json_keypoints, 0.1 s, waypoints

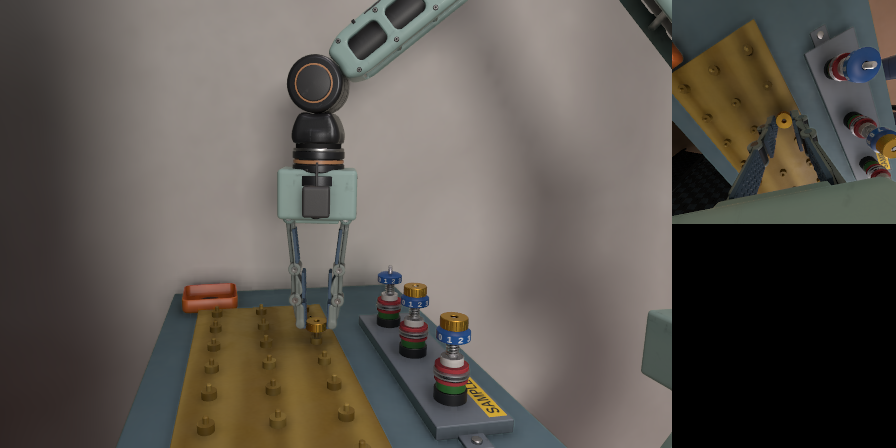R 468 -239 906, 0 0 -100, -98 21 0, 26. Base. Camera 568 377 1125, -19 -97 -17, -98 20 1
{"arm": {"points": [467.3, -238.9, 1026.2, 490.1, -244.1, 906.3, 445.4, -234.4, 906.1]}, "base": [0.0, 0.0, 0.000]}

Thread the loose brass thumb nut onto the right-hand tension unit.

{"arm": {"points": [457.4, -237.0, 1066.2, 478.4, -239.1, 946.3, 437.4, -235.5, 946.1]}, "base": [-0.1, 0.1, 0.000]}
